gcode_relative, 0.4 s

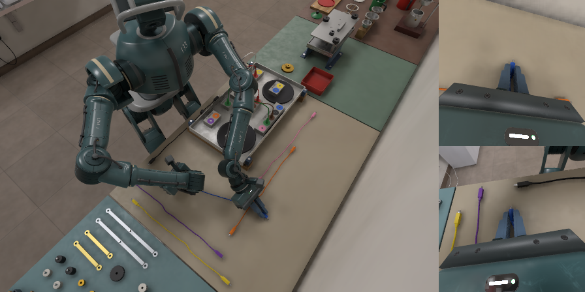R 324 -247 15, -73 -25 -64, -32 95 0, 9. L 676 -65 15, 76 8 -64, 12 -99 1, 9. Base. Camera 779 -360 924, -39 34 -86, 67 74 0

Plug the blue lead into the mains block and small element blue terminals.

T1 G91 G1 X2.5 Y0.4 Z29.9 A2.7 B-7.0 C3.0 S0.1
T2 G91 G1 X-4.5 Y4.1 Z29.2 A-0.4 B7.3 C1.8 S0.1
